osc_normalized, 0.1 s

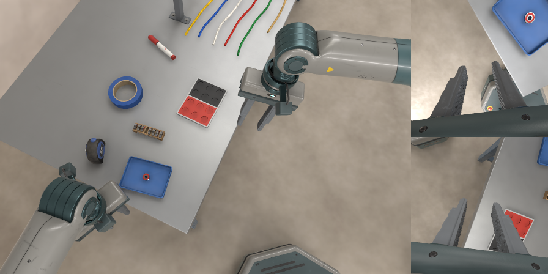R 633 115 187, -6 20 -98, 45 88 15, 42. L 492 501 115, -1 0 -100, 47 -88 -1, 42. Camera 375 289 851, 35 -7 -93, -24 -97 -1

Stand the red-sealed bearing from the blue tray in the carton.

[0.035, 0.060, -0.025, 0.042, 0.022, -0.099, 0.34, 0.088, -0.057, -0.019, 0.001, 0.001, 0.097, 0.34]
